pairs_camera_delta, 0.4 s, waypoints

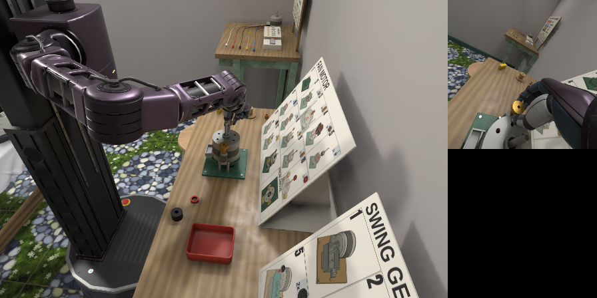R 18 -75 827, -13 70 71, 43 -60 67, 18, tips 13 24 105, 20 56 105, 5 52 105, -8 34 53, -18 33 48. Base. Camera 578, 0 -78 -63

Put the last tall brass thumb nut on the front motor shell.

position x=+0 y=+3 z=+2 grip=-2 thumb thumb_x=+0 thumb_y=+1 thumb_z=+0 index index_x=+0 index_y=-2 index_z=+0 middle middle_x=+1 middle_y=+0 middle_z=+0 ring ring_x=+0 ring_y=+0 ring_z=+1 little little_x=+0 little_y=+0 little_z=+1 | base forward=+0 left=+0 turn_left=+0.0
